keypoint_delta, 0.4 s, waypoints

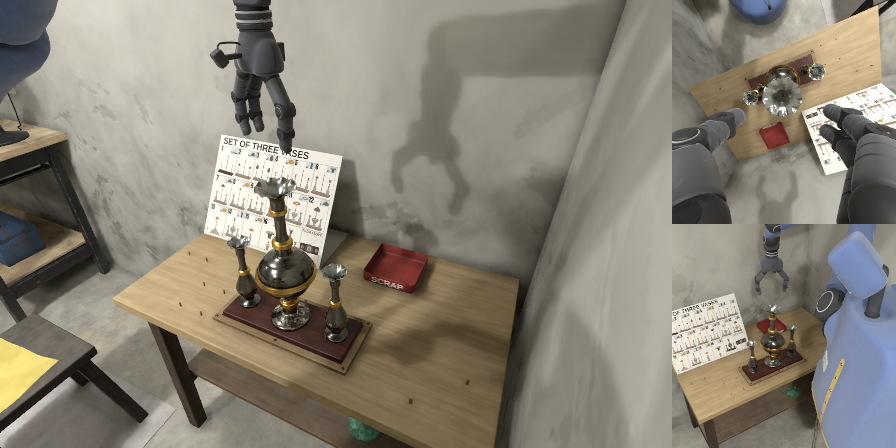R -137 244 710, -1 100 1, -62 -1 78, 103, tips 0 -64 177, 15 61 178, -15 62 178. Base. Camera 1493, -1 54 84, 100 2 0

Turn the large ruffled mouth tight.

R500498501497500501502501494t500500500i500500500m500500500 B500500500
